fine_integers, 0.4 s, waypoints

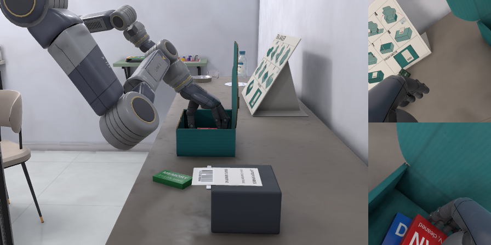R 482 -81 36, 1 -1 -100, 94 -34 1, 58, tips 15 15 124, 22 92 128, 4 86 125, -13 87 122, -27 88 110. L 430 231 132, 0 0 -100, -99 17 0, 96, tips 15 12 123, 21 -106 124, 4 -107 125, -13 -107 122, -28 -104 102. Base. Camera 135 -1070 342, 27 93 -26, 96 -28 -1
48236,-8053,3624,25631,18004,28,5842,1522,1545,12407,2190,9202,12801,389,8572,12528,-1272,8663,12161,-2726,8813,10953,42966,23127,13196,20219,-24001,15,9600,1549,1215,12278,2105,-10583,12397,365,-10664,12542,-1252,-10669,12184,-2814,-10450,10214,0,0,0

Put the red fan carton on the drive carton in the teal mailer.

48195,-8016,3511,25598,18208,-24,5811,1506,1449,12405,2208,9371,12714,389,8672,12526,-1274,8628,12161,-2743,9043,10900,43008,23091,13172,20224,-24003,3,9600,1553,1225,12275,2101,-10601,12391,412,-10615,12461,-1222,-10659,12202,-2847,-10404,10258,7,37,-1
